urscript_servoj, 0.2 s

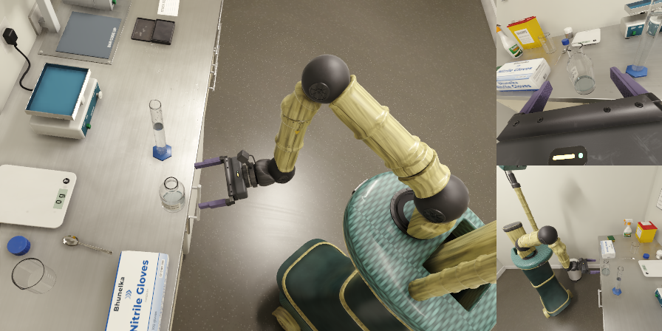R joints -17 61 13 126 150 74 -14, 488 358 108, 51 82 -26, 85 -53 0, 110. Torso joints 816. Camera 162 629 1053, 27 -39 -88, -65 -75 13
servoj([-0.3043, 1.0606, 0.2346, 2.2017, 2.6228, 1.2882, -0.2408])
rq_move(0)
set_torso([0.816])

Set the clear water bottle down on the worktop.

servoj([-0.2876, 1.0273, 0.2323, 2.2509, 2.6096, 1.3033, -0.2428])
